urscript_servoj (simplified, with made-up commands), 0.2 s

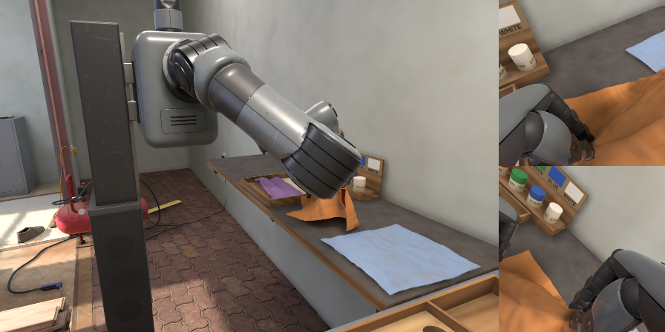R joints 24 58 -50 133 21 -75 64, 485 -129 946, -1 0 -100, 99 14 -1, 0, tips 16 35 123, 24 48 124, 6 46 123, -14 43 56. L joints 62 56 -96 115 34 -40 102, 490 22 861, -25 -36 -90, -97 10 23, 0, tips 17 -39 125, 24 -52 125, 6 -50 125, -13 -41 59. Torso joints 711. Base. Camera -77 -822 1218, 36 90 -25, 93 -38 -1
right: servoj([0.4139, 1.0118, -0.8806, 2.3182, 0.3702, -1.3120, 1.1114])
right: rq_move(255)
right: set_thumb([0.016, 0.035, 0.123])
right: set_index([0.024, 0.048, 0.124])
right: set_middle([0.006, 0.046, 0.123])
right: set_ring([-0.014, 0.043, 0.056])
left: servoj([1.0827, 0.9803, -1.6789, 2.0103, 0.5876, -0.6931, 1.7841])
left: rq_move(255)
left: set_thumb([0.017, -0.039, 0.125])
left: set_index([0.024, -0.052, 0.125])
left: set_middle([0.006, -0.050, 0.125])
left: set_ring([-0.013, -0.041, 0.059])
set_torso([0.711])
set_base([0.000, 0.000, 0.0000])

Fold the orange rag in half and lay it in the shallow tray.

right: set_thumb([0.021, 0.066, 0.108])
right: set_index([0.023, 0.030, 0.115])
right: set_middle([0.006, 0.033, 0.115])
right: set_ring([-0.013, 0.043, 0.056])
left: set_thumb([0.020, -0.064, 0.115])
left: set_index([0.023, -0.039, 0.120])
left: set_middle([0.006, -0.039, 0.119])
left: set_ring([-0.013, -0.043, 0.056])
